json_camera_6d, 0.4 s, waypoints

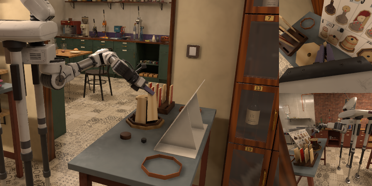R 64 -2 1426, 72 56 42, 40 16 -90, 9. Base. Camera 587, 3 -96 -27
{"arm": {"position": [0.064, -0.002, 1.426], "rotation": [0.570, -0.814, 0.114, 0.403, 0.156, -0.902], "gripper": 0.009}, "base": [0.000, 0.000, 0.000]}

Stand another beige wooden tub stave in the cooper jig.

{"arm": {"position": [0.060, 0.006, 1.437], "rotation": [0.573, -0.813, 0.108, 0.403, 0.164, -0.900], "gripper": 0.000}, "base": [0.000, 0.000, 0.000]}
